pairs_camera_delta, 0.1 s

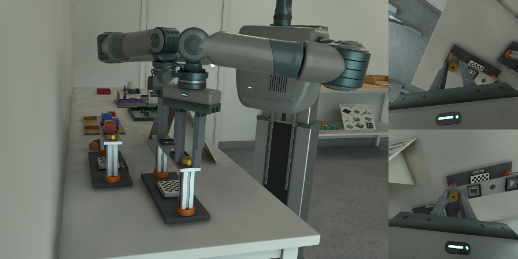R -93 7 1116, -5 97 24, -4 24 -97, 37. L -15 68 886, -6 97 24, -82 -18 54, 37. Base. Camera 427, 5 -97 -24

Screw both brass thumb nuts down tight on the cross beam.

R: position x=+0 y=+0 z=+0 rotation rx=+1.8 ry=-32.5 rz=-8.0 | L: position x=+0 y=+0 z=+0 rotation rx=+2.1 ry=-36.8 rz=-9.1 | base forward=+0 left=+0 turn_left=+0.0
